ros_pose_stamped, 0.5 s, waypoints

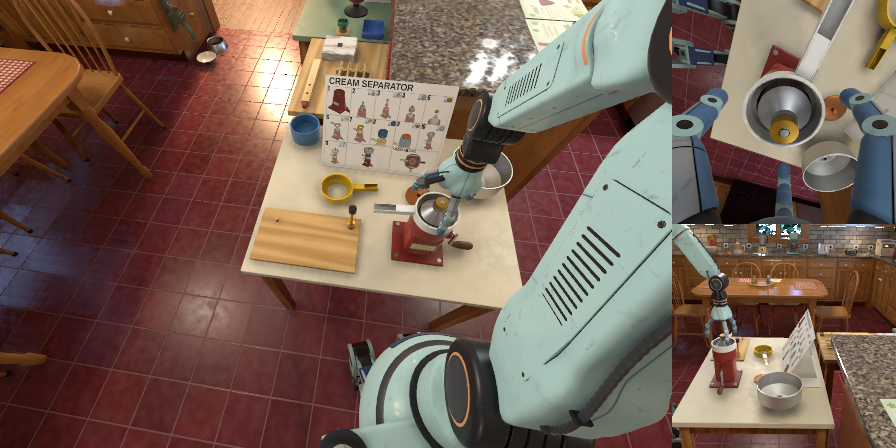R 349 -111 240, 0 1 -100, 93 -36 -1, 134, tips 0 -76 147, 65 38 147, -65 37 147. Base. Camera 36 200 795, 47 -7 -88, -15 -99 0
pose: {position: {x: 0.3491, y: -0.1105, z: 0.2399}, orientation: {x: -0.826, y: -0.564, z: -0.003, w: 0.006}}
gripper: {position: 0.1344}
thumb: {thumb_x: 0.0000, thumb_y: -0.0757, thumb_z: 0.1465}
index: {index_x: 0.0652, index_y: 0.0376, index_z: 0.1467}
middle: {middle_x: -0.0645, middle_y: 0.0375, middle_z: 0.1467}
base: {forward: 0.0000, left: 0.0000, turn_left: 0.000}

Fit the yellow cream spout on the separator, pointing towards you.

pose: {position: {x: 0.3494, y: -0.1106, z: 0.2561}, orientation: {x: -0.826, y: -0.564, z: -0.002, w: 0.007}}
gripper: {position: 0.1370}
thumb: {thumb_x: 0.0000, thumb_y: -0.0770, thumb_z: 0.1461}
index: {index_x: 0.0671, index_y: 0.0388, index_z: 0.1462}
middle: {middle_x: -0.0662, middle_y: 0.0388, middle_z: 0.1461}
